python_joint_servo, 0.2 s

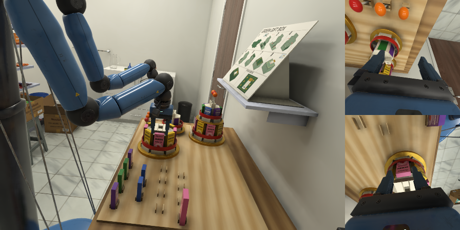R joints -29 15 96 6 -106 -47, 470 30 144, 3 14 -99, -98 20 0, 51. L joints 34 14 99 17 -96 -43, 526 434 165, 39 -9 -91, 24 97 0, 92. Torso joints 801. Base. Camera 339 -821 523, 20 92 -33, 98 -17 11
right.servo_j([-0.513, 0.263, 1.680, 0.106, -1.846, -0.827])
right.gripper.move(0.051)
left.servo_j([0.589, 0.243, 1.725, 0.303, -1.671, -0.758])
left.gripper.move(0.092)
torso.move(0.801)
base.move(0.000, 0.000, 0.000)

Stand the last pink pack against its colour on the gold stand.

right.servo_j([-0.483, 0.264, 1.733, 0.112, -1.906, -0.778])
left.servo_j([0.588, 0.242, 1.726, 0.302, -1.671, -0.757])
